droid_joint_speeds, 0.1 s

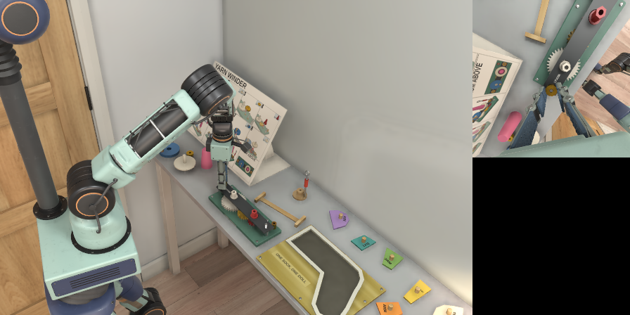R joints 6 51 45 107 129 -45 99, 448 232 73, 0 1 -100, -51 -86 0, 25. Torso joints 383. Base. Camera 23 -921 1176, 29 72 -63, 93 -38 0

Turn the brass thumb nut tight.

[-0.03, -0.04, -0.04, 0.03, 0.03, 0.04, 0.20, 0.72, 0.000, 0.000, 0.000, 0.00]
